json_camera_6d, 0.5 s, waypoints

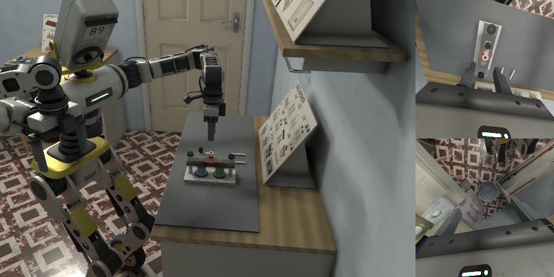R -352 40 840, -2 87 50, 49 -42 76, 110. L 14 -16 1197, -2 87 49, 10 -49 87, 40. Base. Camera 1539, 2 -87 -50
{"right": {"position": [-0.352, 0.040, 0.840], "rotation": [-0.873, -0.256, 0.414, 0.487, -0.425, 0.763], "gripper": 0.110}, "left": {"position": [0.014, -0.016, 1.197], "rotation": [-0.994, -0.067, 0.081, 0.103, -0.490, 0.865], "gripper": 0.040}, "base": [0.000, 0.000, 0.000]}

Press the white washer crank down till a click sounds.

{"right": {"position": [-0.352, 0.040, 0.841], "rotation": [-0.873, -0.257, 0.414, 0.487, -0.425, 0.763], "gripper": 0.110}, "left": {"position": [0.015, -0.048, 1.179], "rotation": [-0.994, -0.068, 0.080, 0.104, -0.493, 0.864], "gripper": 0.040}, "base": [0.000, 0.000, 0.000]}
